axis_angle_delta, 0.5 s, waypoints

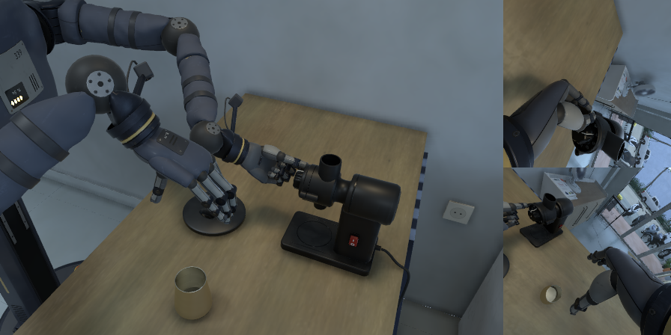R 568 -252 287, 0 0 -100, 100 0 0, 96, tips 15 -12 123, 21 106 124, 4 106 125, -13 107 122, -28 104 102. L 733 22 167, 97 -24 1, -16 -61 78, 0, tips 17 -34 124, 16 -55 125, 6 -44 67, -10 -40 59, -21 -40 54. Base. Camera 730 -697 717, -12 78 -61, 99 16 1

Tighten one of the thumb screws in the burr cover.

right position: 0.0 -0.1 0.0; rotation: 0.95 0.28 0.12 0.1
left position: -0.1 -0.2 -0.2; rotation: 0.97 -0.23 0.01 18.7; thumb: -0.1 -1.3 -0.4; index: 0.1 1.0 -0.4; middle: 0.0 0.0 -0.4; ring: -0.1 -0.2 -0.3; little: 0.0 -0.1 -0.3
base: 0.0 0.0 0.0
